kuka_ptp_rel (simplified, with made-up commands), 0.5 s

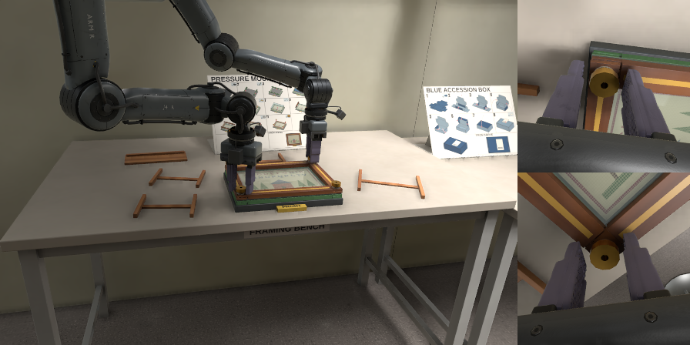R joints -6 3 -48 93 47 -87 109, 294 -28 64, 0 0 -100, 95 -32 0, 38. L joints 24 14 -14 61 -65 -70 -98, 500 235 66, 0 0 -100, 19 -98 0, 38. Torso joints 639. Base. Camera 371 -981 485, -3 93 -37, 100 4 3

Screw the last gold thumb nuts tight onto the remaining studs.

R: PTP_REL {A1 -1.15, A2 2.86, A3 3.92, A4 2.64, A5 -28.30, A6 -0.50, A7 -36.07}
L: PTP_REL {A1 -6.67, A2 -6.87, A3 11.21, A4 6.49, A5 19.43, A6 -9.38, A7 34.87}
